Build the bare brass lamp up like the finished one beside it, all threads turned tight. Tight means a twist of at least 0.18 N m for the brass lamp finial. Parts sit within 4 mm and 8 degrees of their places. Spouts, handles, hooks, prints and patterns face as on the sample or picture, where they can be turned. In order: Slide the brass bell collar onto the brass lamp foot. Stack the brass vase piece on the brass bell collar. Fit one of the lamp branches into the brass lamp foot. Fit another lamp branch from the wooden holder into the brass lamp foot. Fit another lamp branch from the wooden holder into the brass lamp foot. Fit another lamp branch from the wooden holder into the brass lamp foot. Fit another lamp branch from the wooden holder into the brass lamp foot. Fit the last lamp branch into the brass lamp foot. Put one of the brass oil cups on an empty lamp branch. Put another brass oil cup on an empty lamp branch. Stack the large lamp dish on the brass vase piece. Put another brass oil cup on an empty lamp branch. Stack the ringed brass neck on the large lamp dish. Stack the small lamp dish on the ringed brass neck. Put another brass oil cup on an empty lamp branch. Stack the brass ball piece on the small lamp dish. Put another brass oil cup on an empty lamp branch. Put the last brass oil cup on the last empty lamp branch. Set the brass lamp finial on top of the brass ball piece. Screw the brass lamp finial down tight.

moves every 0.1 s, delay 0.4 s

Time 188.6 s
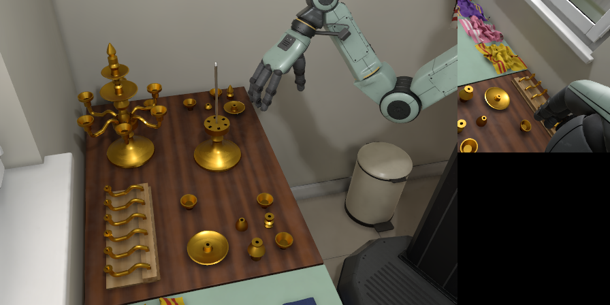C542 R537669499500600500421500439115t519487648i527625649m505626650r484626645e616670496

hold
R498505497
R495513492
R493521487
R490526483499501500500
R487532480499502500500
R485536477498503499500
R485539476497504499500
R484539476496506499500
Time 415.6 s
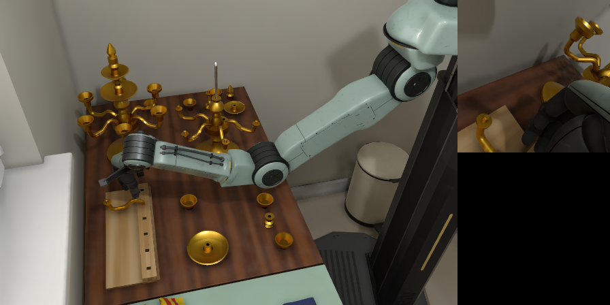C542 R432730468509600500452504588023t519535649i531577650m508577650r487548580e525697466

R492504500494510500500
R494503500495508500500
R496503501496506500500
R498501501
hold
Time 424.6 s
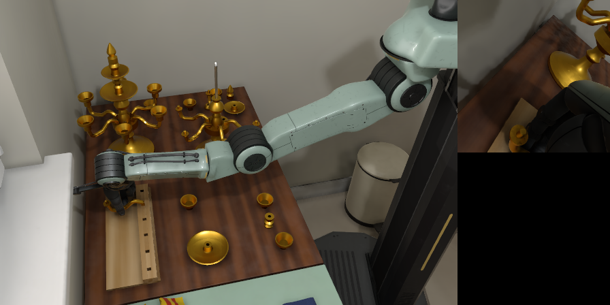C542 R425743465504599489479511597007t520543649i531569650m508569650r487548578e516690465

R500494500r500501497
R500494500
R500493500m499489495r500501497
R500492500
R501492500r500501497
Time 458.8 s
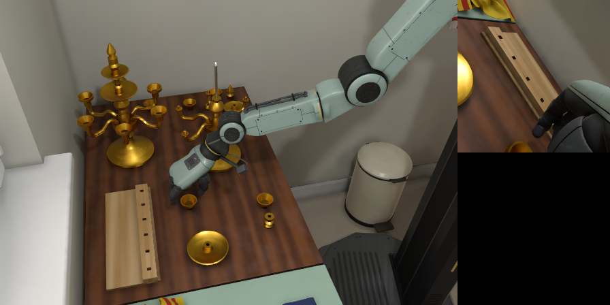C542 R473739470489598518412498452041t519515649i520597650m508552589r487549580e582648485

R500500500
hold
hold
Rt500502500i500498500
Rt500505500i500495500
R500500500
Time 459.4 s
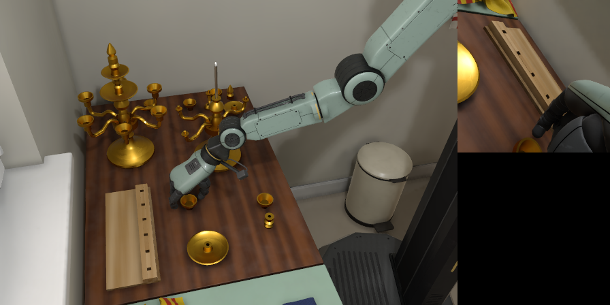C542 R473742470488598518412498452041t519515649i520597650m508552589r487549580e581647485

Rt500504500i500495500
Rt500504500i500495500
Rt500504500i500495500
Rt500504500i500495500
Rt500504500i500495500
Rt500499500i500495500
Rt501500500i500499500
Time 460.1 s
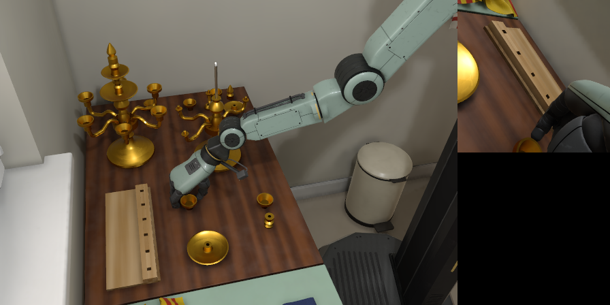C542 R473742470488598518412498452031t519521649i520590650m508552589r487549580e580647485

Rt500504499i500497499r500500499
Rt501510499i501494499m500500496r500500496
hold
R500497500i501493499m500500496r500500496
R500494500t500507499i500492499m500500496r500500497
R499486501m500500496r500500497
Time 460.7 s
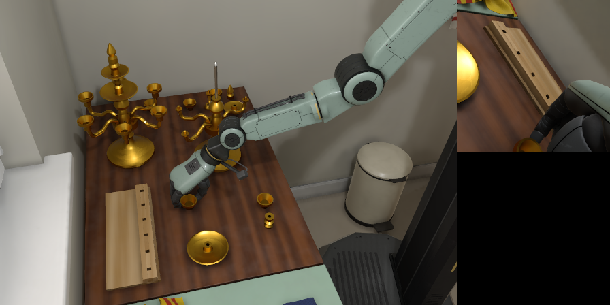C542 R473742470488598518412498452026t519523649i520585650m508552589r487549579e580647485

R499478503500501499500m500500496r500500497
R498469507500502499500m500500496r500501497
R497464512500503499500
R495459518501505499500i501492498m500500497r500501497
R494457523501506498500
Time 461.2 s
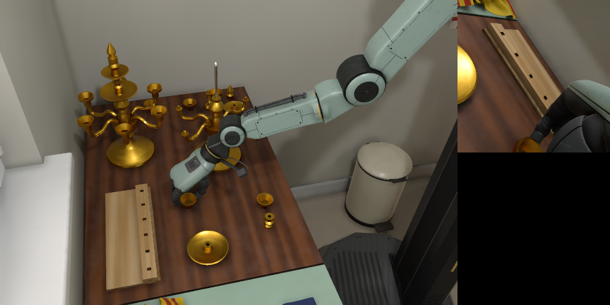C542 R473737471488598518412498452025t519525649i520585650m508552582r487549573e583648486

R494456526501506498500m500501498r500501498
R495457529501507499500
R496460532501508499500i501493499m500501499r500502499
R497463534501508498500
R499469534501507498500
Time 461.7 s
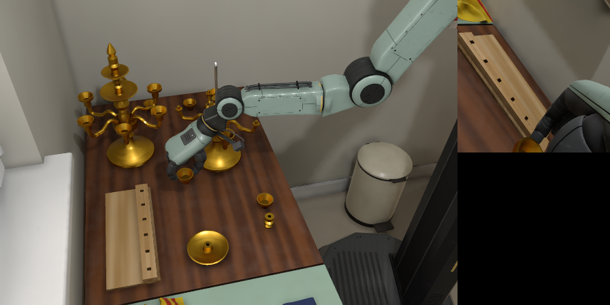C542 R471716480492598519409500460025t519524649i520585650m508553577r487550569e586650488

R500476533501506499500
R500488526501505500500
R500498518501503499500
R501501510501502499500
R500500504
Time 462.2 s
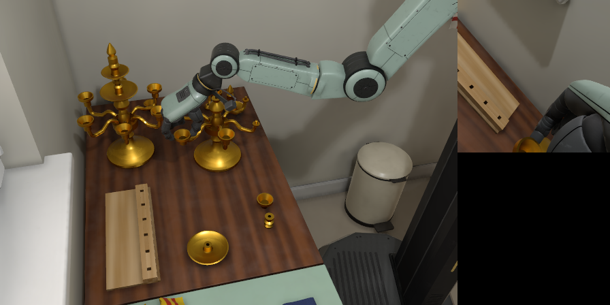C542 R469697498497598521404503472026t519524649i520585650m508554576r487552568e584649493

hold
R500500501
hold
hold
R500501498500500501500
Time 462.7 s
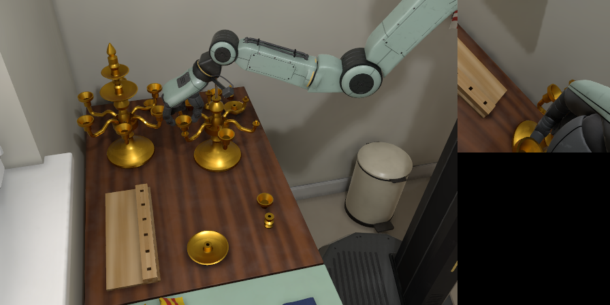C542 R469695505498598522403504477026t519524649i520585650m508554576r487552568e583648495

R500503498
R501503499
R501502499
R500503500
R500504500
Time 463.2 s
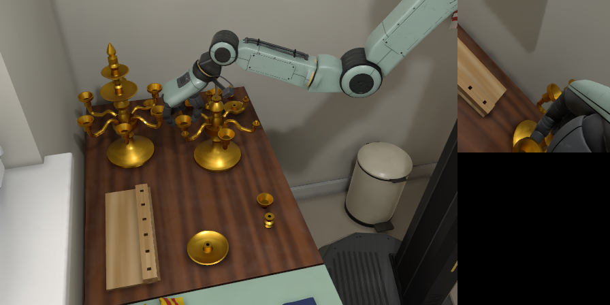C542 R469696505498597522403503477026t519524649i520585650m508554576r487552568e584648494

R500504500
R500505500
R500504500
R501503500
hold
